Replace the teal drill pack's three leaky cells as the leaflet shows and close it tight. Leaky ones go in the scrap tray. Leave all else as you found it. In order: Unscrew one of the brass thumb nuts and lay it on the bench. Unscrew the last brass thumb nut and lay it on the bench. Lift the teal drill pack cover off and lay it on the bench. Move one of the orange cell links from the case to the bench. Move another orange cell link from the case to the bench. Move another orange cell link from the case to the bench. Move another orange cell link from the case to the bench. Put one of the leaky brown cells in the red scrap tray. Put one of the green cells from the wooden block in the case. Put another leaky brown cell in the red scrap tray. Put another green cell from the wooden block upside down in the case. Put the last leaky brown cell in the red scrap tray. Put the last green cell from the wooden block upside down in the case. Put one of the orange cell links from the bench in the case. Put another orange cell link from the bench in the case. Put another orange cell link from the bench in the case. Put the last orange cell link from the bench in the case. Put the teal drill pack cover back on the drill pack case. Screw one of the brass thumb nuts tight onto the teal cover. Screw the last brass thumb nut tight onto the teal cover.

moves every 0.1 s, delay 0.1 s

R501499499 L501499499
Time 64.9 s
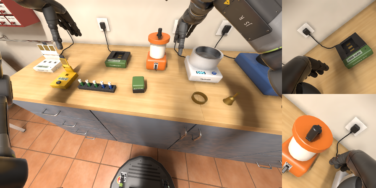C551 R542552355500600500512500599096t515488623i521606624m504606625r487607622l472604602e594540287 L433539345500600500488500401096t515512623i521394624m504394625r487393622l472396602e391551292 E506541

E509499
E527497
E545495
E549494
E536496
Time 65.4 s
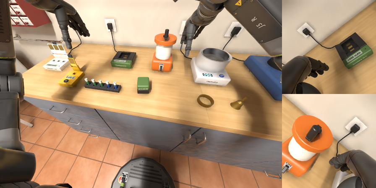C551 R551552352500600500520500598096t515488623i521606624m504606625r487607622l472604602e598540279 L443539350500600500480500402096t515512623i521394624m504394625r487393622l472396602e396551300 E511541

hold
hold
hold
hold
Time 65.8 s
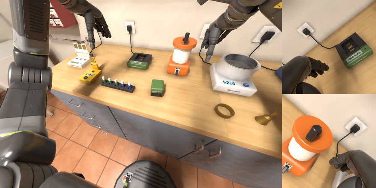C549 R566552344500600500532500595096t515488623i521606624m504606625r487607622l472604602e603540267 L458539356500600500468500405096t515512623i521394624m504394625r487393622l472396602e406551312 E518540

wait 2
B498500501
B489500505
B474501511
B458502518
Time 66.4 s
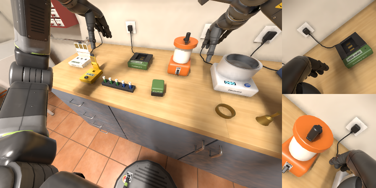C550 R566553344500600499532501595096t515488623i521606624m504606625r487607622l472604602e603540265 L458540356500600499468499405096t515512623i521394624m504394625r487393622l472396602e405551311 E518540

B447502523
B442501526
L501499499 B442501525
B448502522
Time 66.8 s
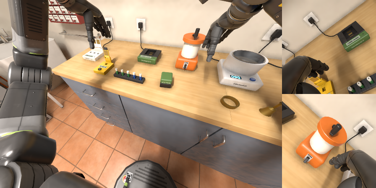C549 R566551343500600500532500595096t515488623i521606624m504606625r487607622l472604602e604540266 L458539355500600500468500405096t515512623i521394624m504394625r487393622l472396602e406551312 E518540

B459502517
B475501511
B491500505
B500500505
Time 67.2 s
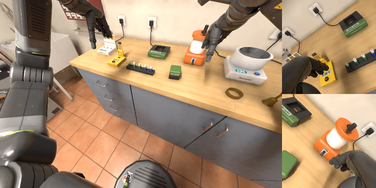C549 R567552345500600500532500595096t515488623i521606624m504606625r487607622l472604602e604541268 L458539357500600500468500405096t515512623i521394624m504394625r487393622l472396602e407552314 E518540

B502502509
B502503515
B501504521
B501505527
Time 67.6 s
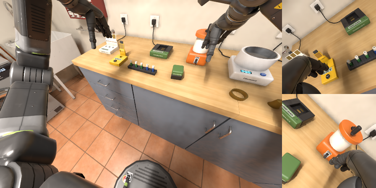C550 R566553344500600499532501595096t515488623i521606624m504606625r487607622l472604602e603540266 L458540356500600499468499405096t515512623i521394624m504394625r487393622l472396602e405551312 E518540

B501507532
B502508537
B503509543
B503509548
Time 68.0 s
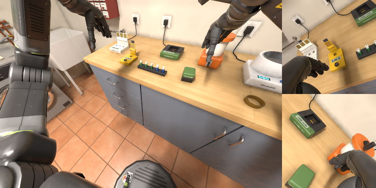C549 R566552344500600500532500595096t515488623i521606624m504606625r487607622l472604602e603540267 L458539356500600500468500405096t515512623i521394624m504394625r487393622l472396602e406551313 E518540

B503510553
B503512558
B503513562
B503513566
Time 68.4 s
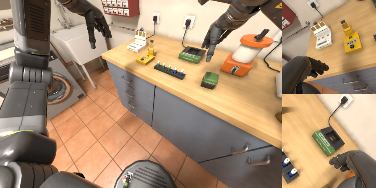C549 R566552344500600500532500595096t515488623i521606624m504606625r487607622l472604602e603540266 L458539356500600500468500405096t515512623i521394624m504394625r487393622l472396602e406551313 E518540

B503514569
B503515573
B503516577
B504516580
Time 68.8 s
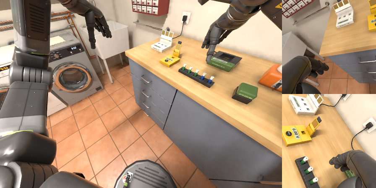C549 R566552344500600500532500595096t515488623i521606624m504606625r487607622l472604602e603540266 L458539356500600500468500405096t515512623i521394624m504394625r487393622l472396602e406551312 E518540

B504516583
B504517585
B504518588
B504518588
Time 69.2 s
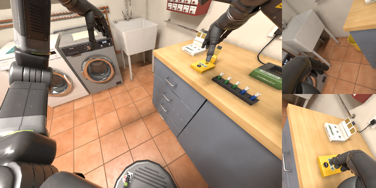C549 R566552344500600500532500595096t515488623i521606624m504606625r487607622l472604602e603540266 L458539356500600500468500405096t515512623i521394624m504394625r487393622l472396602e406551312 E518540

B504518591
B504518591
B504519593
B504519593
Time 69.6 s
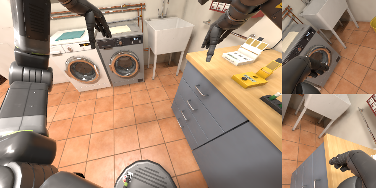C549 R566552344500600500532500595096t515488623i521606624m504606625r487607622l472604602e603540266 L458539356500600500468500405096t515512623i521394624m504394625r487393622l472396602e406551312 E518540

B504519591
B504518591
B504518590
B504518589
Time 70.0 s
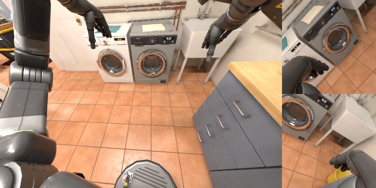C550 R566552344500600500532500595096t515488623i521606624m504606625r487607622l472604602e601540270 L458539356500600500468500405096t515512623i521394624m504394625r487393622l472396602e402551310 E518540

B504518588
B503517585
B503517584
B504516580
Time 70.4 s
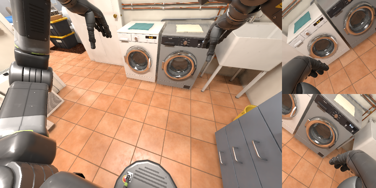C550 R566552344500600500532500595096t515488623i521606624m504606625r487607622l472604602e603540266 L458539356500600500468500405096t515512623i521394624m504394625r487393622l472396602e406551312 E518540

B504516579
B504515574
B503514571
B503513568
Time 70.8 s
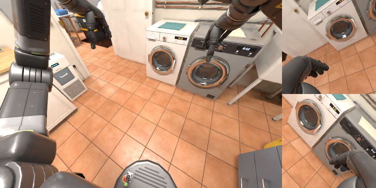C549 R566552344500600500532500595096t515488623i521606624m504606625r487607622l472604602e603540266 L458539356500600500468500405096t515512623i521394624m504394625r487393622l472396602e406551312 E518540

B503513564
B503512559
B503511554
B502510549
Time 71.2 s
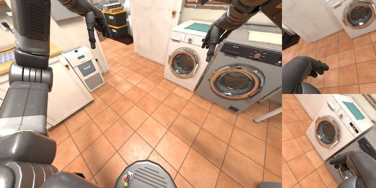C549 R566552344500600500532500595096t515488623i521606624m504606625r487607622l472604602e604540266 L458539356500600500468500405096t515512623i521394624m504394625r487393622l472396602e406551312 E518540

B502509545
B502508539
B502507535
B502506529
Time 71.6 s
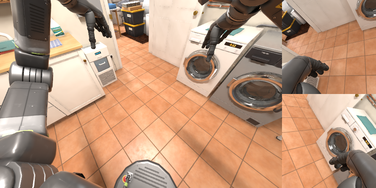C549 R566552344500600500532500595096t515488623i521606624m504606625r487607622l472604602e603540268 L458539356500600500468500405096t515512623i521394624m504394625r487393622l472396602e405551312 E518540

B501504523
B501503517
B501502511
B501501506
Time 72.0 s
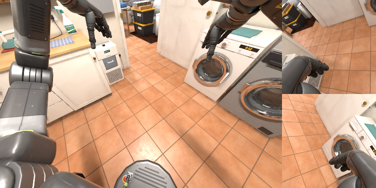C549 R566552344500600500532500595096t515488623i521606624m504606625r487607622l472604602e604540266 L458539356500600500468500405096t515512623i521394624m504394625r487393622l472396602e406551312 E518540

hold
hold
hold
hold
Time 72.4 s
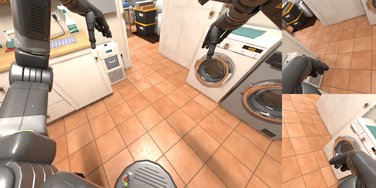C549 R566552344500600500532500595096t515488623i521606624m504606625r487607622l472604602e603540266 L458539356500600500468500405096t515512623i521394624m504394625r487393622l472396602e406551313 E518540

L503500498503500499500
L507501497505500498500e493502496
L512503495509500497500
L516504494512500496500
